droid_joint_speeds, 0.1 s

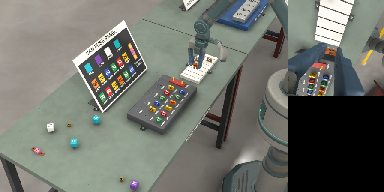R joints 15 35 113 0 32 -88, 511 -135 113, 0 0 -100, -95 30 0, 27. Torso joints 240. Base. Camera 385 1492 1346, 18 -72 -67, -97 -25 0

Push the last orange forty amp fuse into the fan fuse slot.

[-0.53, 0.10, -0.23, 0.00, 0.13, 0.53, 1.00, 0.000, 0.000, 0.000, 0.00]
